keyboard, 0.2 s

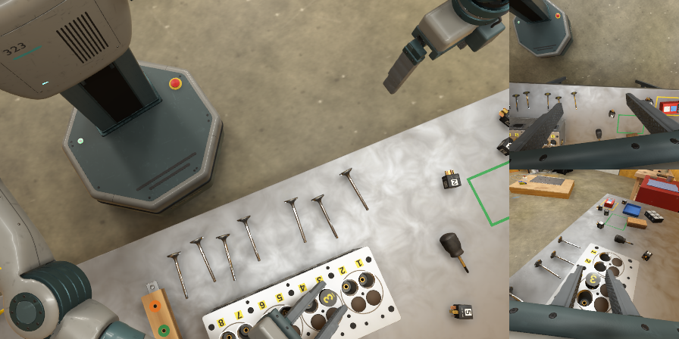R 138 872 -60, 59 61 53, 66 1 -75, 46. L 273 673 317, 0 100 0, 83 0 55, 128. Base. Camera 1872, 0 98 21, 100 0 0

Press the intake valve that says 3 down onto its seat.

R> x37
